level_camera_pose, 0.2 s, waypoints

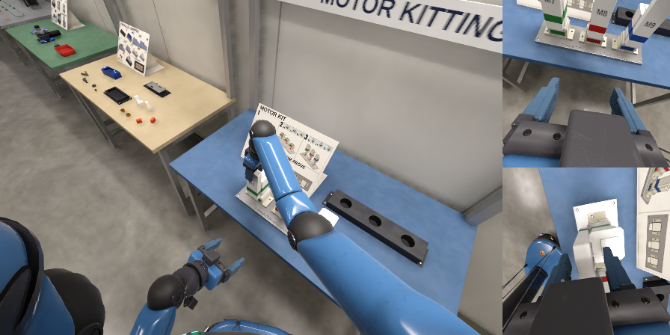R 12 670 532, -10 99 10, 64 -1 76, 52. L -68 680 233, 50 62 60, 77 -1 -64, 82. Base. Camera 903, 0 77 64, 100 0 0
R503668383490599510564499576052 L483670308550562560577499436082 B500500500

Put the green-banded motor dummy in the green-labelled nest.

R523643390490599509565500576052
